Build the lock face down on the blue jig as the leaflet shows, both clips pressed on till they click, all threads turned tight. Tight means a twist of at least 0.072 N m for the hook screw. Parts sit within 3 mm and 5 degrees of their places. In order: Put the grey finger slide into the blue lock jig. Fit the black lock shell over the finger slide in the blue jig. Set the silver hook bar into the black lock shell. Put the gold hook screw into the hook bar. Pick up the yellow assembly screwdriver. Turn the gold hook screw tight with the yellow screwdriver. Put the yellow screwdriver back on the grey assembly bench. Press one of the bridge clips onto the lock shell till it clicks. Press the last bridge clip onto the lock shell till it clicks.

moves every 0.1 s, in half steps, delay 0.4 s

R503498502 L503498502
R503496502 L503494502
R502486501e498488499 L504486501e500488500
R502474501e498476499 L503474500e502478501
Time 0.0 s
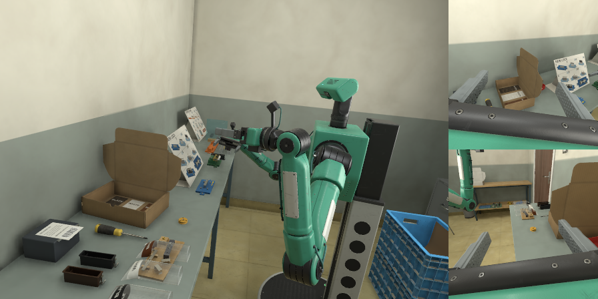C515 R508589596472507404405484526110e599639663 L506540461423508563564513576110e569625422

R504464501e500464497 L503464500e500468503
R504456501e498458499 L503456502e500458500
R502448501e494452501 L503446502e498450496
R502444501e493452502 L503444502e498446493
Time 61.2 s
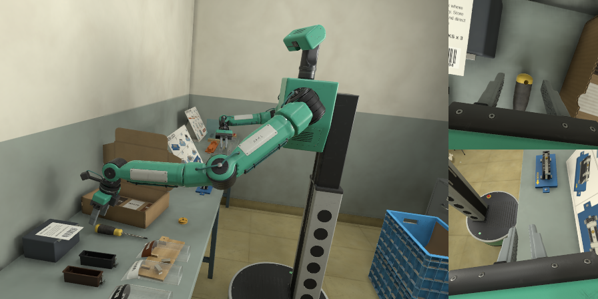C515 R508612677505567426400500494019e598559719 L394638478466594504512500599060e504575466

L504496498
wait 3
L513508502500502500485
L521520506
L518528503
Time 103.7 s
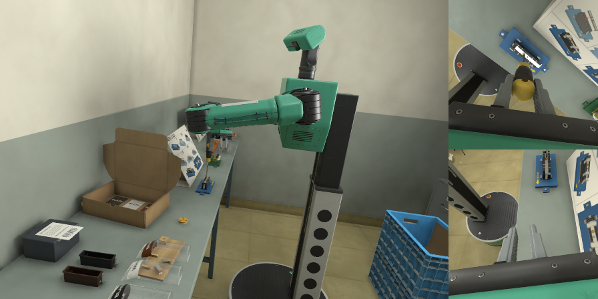C515 R508612677505567426400500494019e598559719 L489596602500600499452500588031e480540509

L503502492502616501500
L502502494500620500500
L500502493499620502500
L500502493499618502500
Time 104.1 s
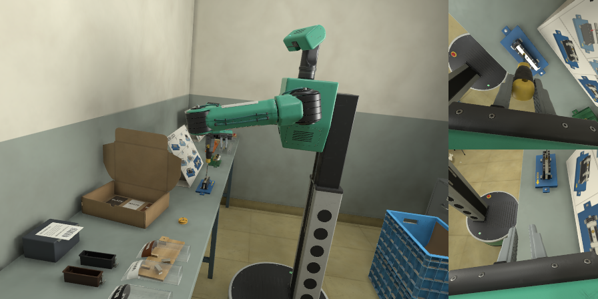C515 R508612677505567426400500494019e598559719 L489597602499600499466501594031e480540509

L499502494500618500500
L499502494499618502500
L498502493502620501500
L496502495502620501500
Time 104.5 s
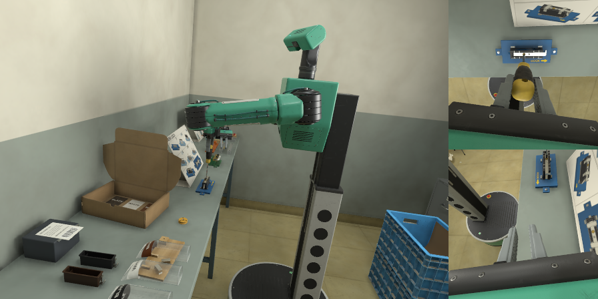C515 R508612677505567426400500494019e598559719 L489597601498600500542500591031e479537508

L497502498499620502500
L497502500499620502500
L497502500499620502500
L498502499502620501500
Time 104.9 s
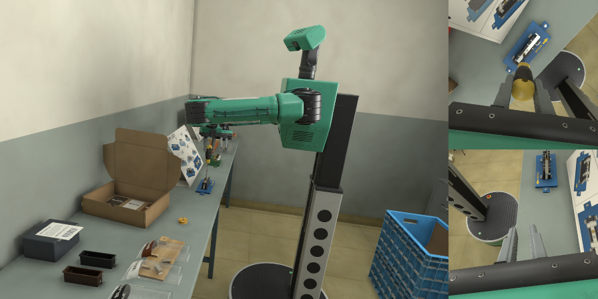C515 R508612677505567426400500494019e598559719 L488598600499600503597500525031e479533506

L498502499502620501500
L499502502502620501500
L500502503499620502500
L502500504499620502500
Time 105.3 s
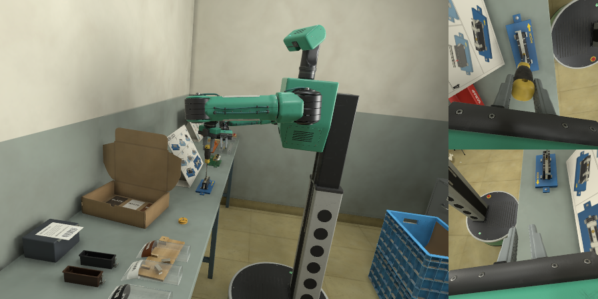C515 R508612678505567426400500494019e598559719 L488598601501600503580501441031e478530506

L503500502500618503500
L503500500502618501500
L503500500502620501500
L504500501499612502500
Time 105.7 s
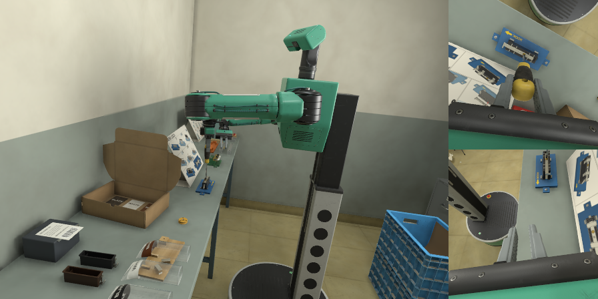C515 R508612677505567426400500494019e598559719 L487598601503600502504502400031e478528507

L504500501499570502500
L503500500500526500500
hold
hold
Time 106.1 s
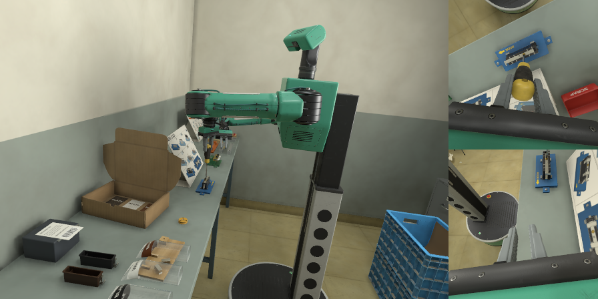C515 R508612677505567426400500494019e598559719 L488598602503600501420503441031e478526510

L502494497502490501500
L502490497502476501500
L500490497500444500500e500494497
L501496496501410498500e500496497
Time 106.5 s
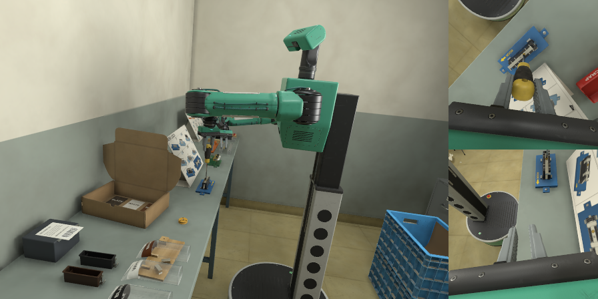C515 R508612677505567426400500494019e598559719 L488598602503600500413503451031e478526510

L499498494501394498500
L500498493501392498500
L502498494501392498500
L502498494501392498500
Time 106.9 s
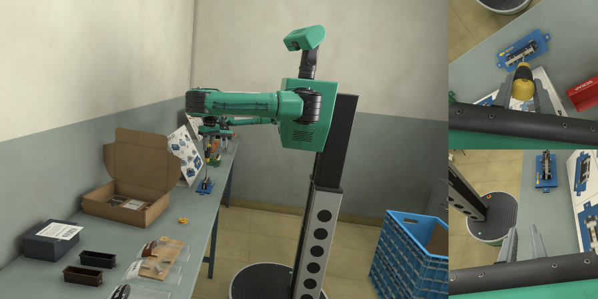C515 R508612677505567426400500494019e598559719 L487596602503600501432503427031e478525510

L502498494500390500500
L503498492500390500500
L505498494501392498500
L505498496501390498500
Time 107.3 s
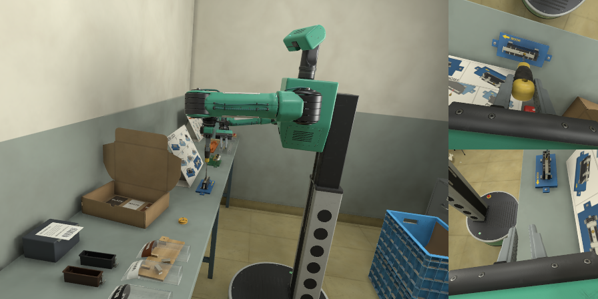C515 R508612677505567426400500494019e598559719 L487597601503600503505503400031e478526508

L505498496501392498500
L507498498501392498500
L505498496500392500500
L505498496500392500500
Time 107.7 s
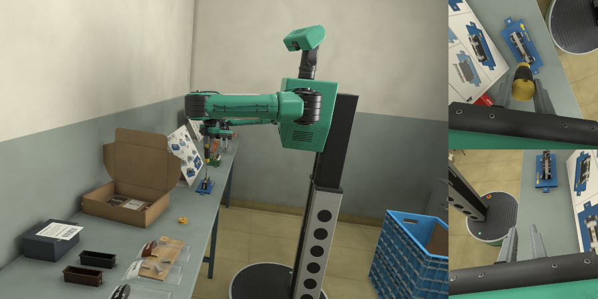C515 R508612677505567426400500494019e598559719 L487597600501600504576502436031e478527506

L506498499501390498500
L506498499501398498500
L504502498500436500500
L504506498500486500500
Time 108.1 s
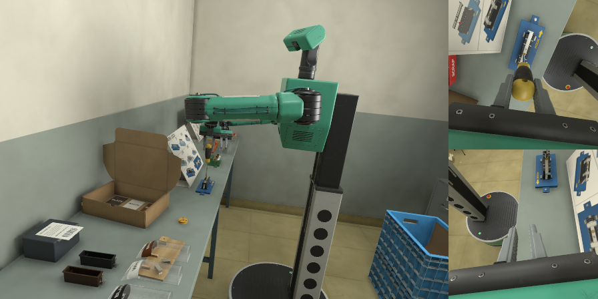C515 R508612677505567426400500494019e598559719 L488597600499600503599501511031e478530506

L501504498500544500500
L498502496499588502500
L498502496499608502500
L498502496500612503500
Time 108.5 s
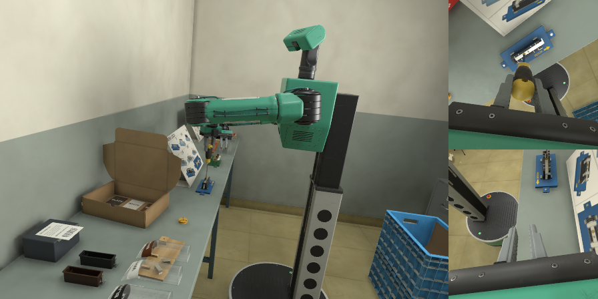C515 R508612677505567426400500494019e598559719 L489597600498600502577500564031e479533507

L497502498499614502500
L496502499499614502500
L497502500499614502500
L498500499500614503500
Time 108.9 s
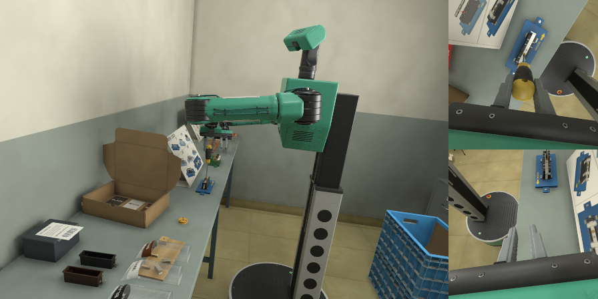C515 R509612677505567426400500494019e598559719 L488598600499600503600501505031e479531507

L498500499500614503500
L500500500500614503500
L502500501499614502500
L502500501499606502500
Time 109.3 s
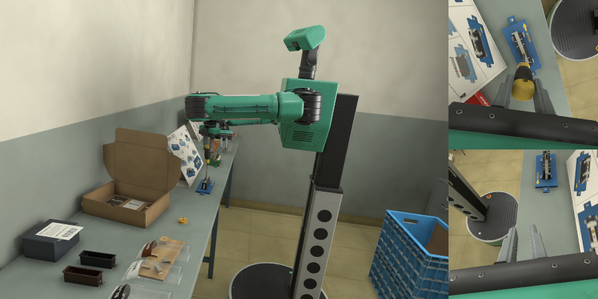C515 R508612677505567426400500494019e598559719 L488598601501600503570501429031e478529507

L500502500499568502500
L501500498
hold
L501500496502502501500
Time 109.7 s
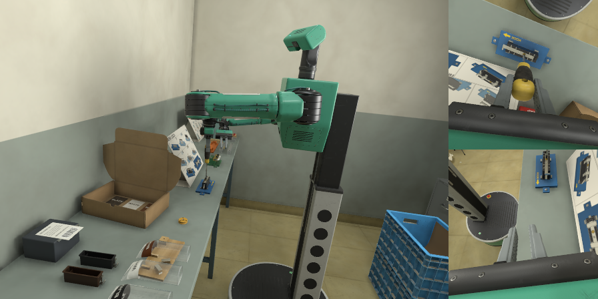C515 R508612677505567426400500494019e598559719 L487598601503600502494503400031e478527508

hold
hold
L504500498500488503500
L505498496500476503500e500492507
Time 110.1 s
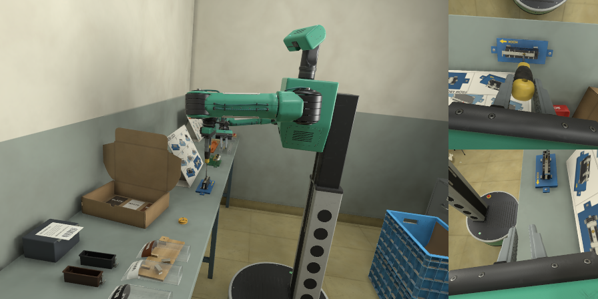C515 R508612677505567426400500494019e598559719 L487598602503600502475502403031e478526509

L504486498500480503500
L502472497
L502458491500494500500
L504450481500488500500
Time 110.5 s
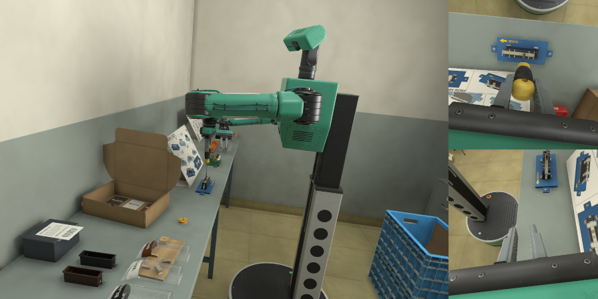C515 R508612677505567426400500494019e598559719 L488598602502600502480503402031e478526508

L507444465500482500500
L509438449500476500500
L512434431500470497500
L513430420500464497500
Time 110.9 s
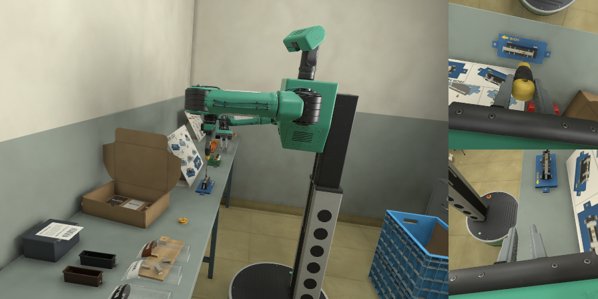C515 R508612678505567426400500494019e598559719 L488592601501600502489502401031e478522508

L512432411497458498500
L508434406497454498500
L504438402497450498500
L497444398497446498500
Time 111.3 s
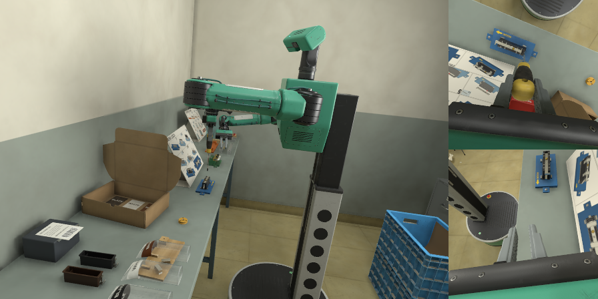C515 R508612677505567426400500494019e598559719 L489578589502600502508502400031e478515497

L490452397495444496500e535472401
L484460395495442496500e541474406
L478464393495440496500
L476470392494438495500
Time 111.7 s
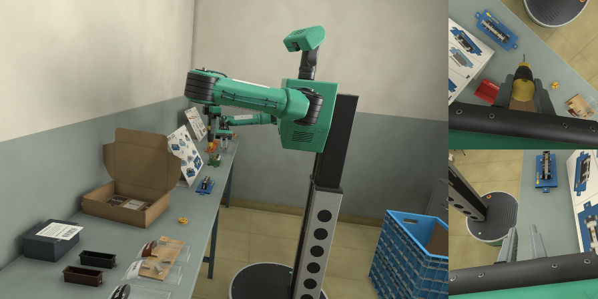C515 R508612677505567426400500494019e598559719 L490563566502600501547500411031e484506472

L472474391494438495500
L469478391492436497500
L462488394491436496500e552500431
L457498395491436496500e548502443
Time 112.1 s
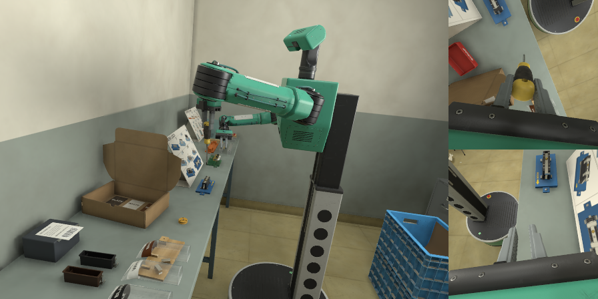C515 R508612677505567426400500494019e598559719 L485556544505600499580495440031e494503452

L450506400491436496500e543510450
L445516403491434496500e533516463
L443522407490436497500e526516472
L443524407488438496500e520510480
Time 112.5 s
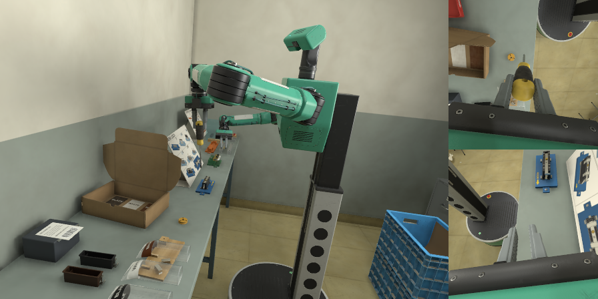C515 R509612677505567426400500494019e598559719 L477553521510599496598489484031e505503436

L442526411488438496500e512512487
L440530414488440496500e505510494
L437540420488442496500
L435552431487444498500
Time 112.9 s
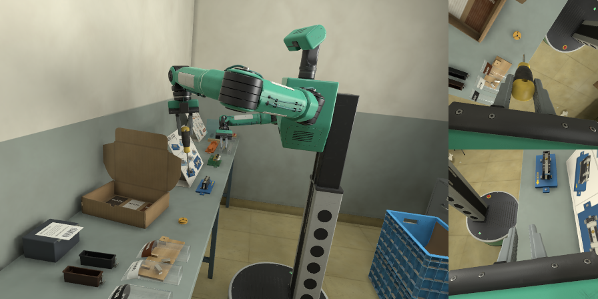C515 R508612677505567426400500494019e598559719 L466557504515599495595487527031e511505430

L434564445487446498500
L434572458487450498500
L435580466488452496500
L439584474490456497500
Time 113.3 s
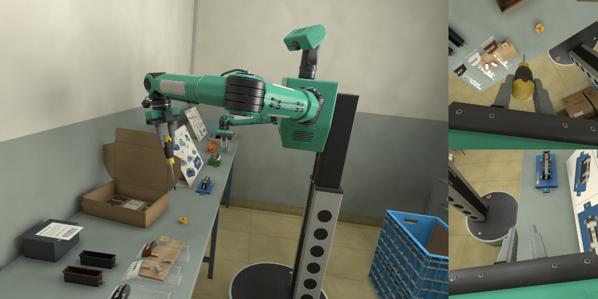C515 R508612677505567426400500494019e598559719 L452565486522598495573487567031e513508428

L447588480488460499500
L456590485490464500500e459534547
L472588491493470500500
L485578496493478500500
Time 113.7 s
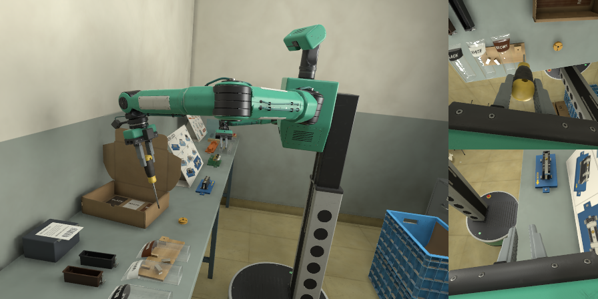C515 R508612677505567426400500494019e598559719 L437584476528596495539493592031e504515436

L494564501496486499500
L499550502497492500500
L502528501
L503508500
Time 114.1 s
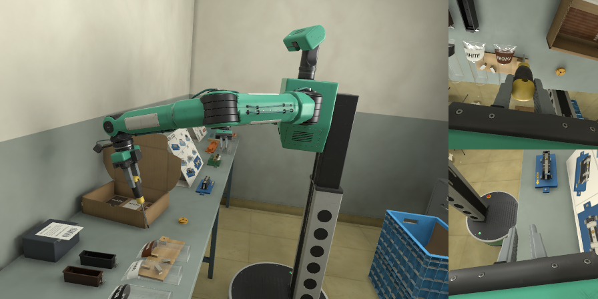C515 R508612677505567426400500494019e598559719 L430601474530595496519498598031e498521443

hold
hold
L480510503502500507508
L455524506502500514500
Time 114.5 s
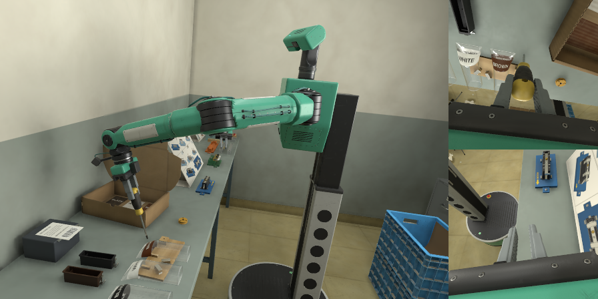C515 R508612677505567426400500494019e598559719 L429610474531595496513500599031e496526446

L437536507502500521500
L427550507502500527500
L421566508505500534500
L423576509504500538500
L431588508504500538500
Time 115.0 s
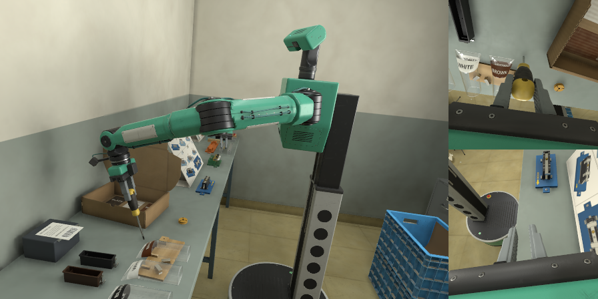C515 R509612677505567426400500494019e598559719 L423613475524597497513500599032e493529451

L445590506505502536500
L459586504505502534500
L473574502503500530500
L484560501502500524500
